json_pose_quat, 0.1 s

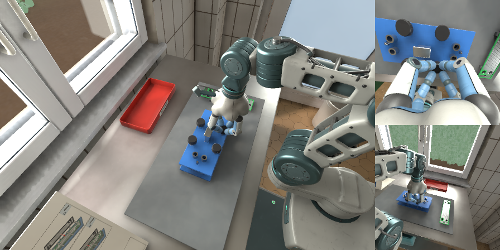R 452 -15 1027, 1 0 -100, -57 -82 0, 18, tips 0 -18 157, 18 0 157, 0 18 157, -18 0 157. Base. Camera 380 379 1570, 27 -52 -81, -89 -45 -2
{"arm": {"position": [0.452, -0.015, 1.027], "rotation": [0.000, -0.955, 0.297, -0.004], "gripper": 0.018, "thumb": [0.000, -0.018, 0.157], "index": [0.018, 0.000, 0.157], "middle": [0.000, 0.018, 0.157], "ring": [-0.018, 0.000, 0.157]}, "base": [0.000, 0.000, 0.000]}

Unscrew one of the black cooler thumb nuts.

{"arm": {"position": [0.452, -0.015, 1.020], "rotation": [0.001, -0.999, 0.031, -0.003], "gripper": 0.019, "index": [0.020, 0.000, 0.158], "middle": [0.000, 0.019, 0.158], "ring": [-0.019, 0.000, 0.157]}}
